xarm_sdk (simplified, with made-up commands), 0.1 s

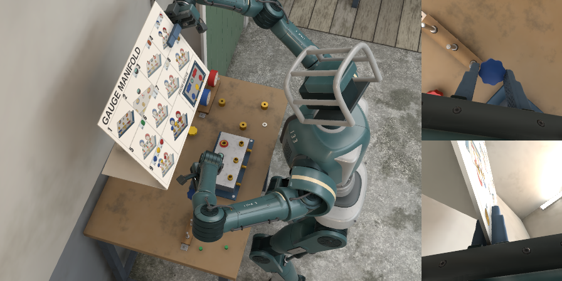R 518 23 642, -3 100 -1, -87 -2 50, 3. L 411 192 90, 26 14 -95, 49 -87 1, 38. Base. Camera 80 984 1784, 17 -51 -85, -95 -30 -1
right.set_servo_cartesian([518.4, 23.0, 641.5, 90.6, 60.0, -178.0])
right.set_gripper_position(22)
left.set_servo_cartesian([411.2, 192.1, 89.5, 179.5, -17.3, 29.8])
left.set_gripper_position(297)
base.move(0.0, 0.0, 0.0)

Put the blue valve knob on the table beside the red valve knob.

right.set_servo_cartesian([518.2, 22.8, 642.6, 89.0, 60.0, -179.4])
right.set_gripper_position(0)
left.set_servo_cartesian([359.1, 189.2, 81.6, 179.7, -17.1, 29.8])
left.set_gripper_position(220)
